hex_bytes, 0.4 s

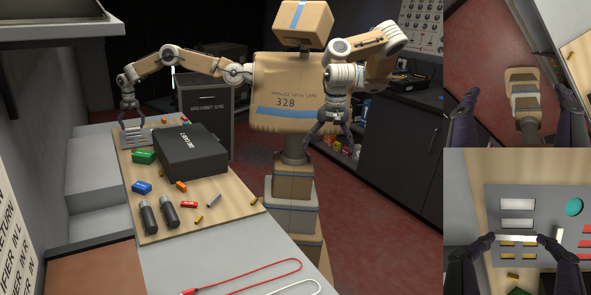R -450 609 1469, 0 100 -1, 95 0 31, 68, tips 0 -45 146, 0 40 147. L 339 457 914, 0 100 0, -99 0 14, 126, tips 0 75 146, 0 -74 147. Base. Camera 686, 0 45 90, 100 1 0

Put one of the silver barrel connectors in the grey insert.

85D8038AF7FB7FF7D2933800800800800800800800800800800800800000800800800800800800800800800
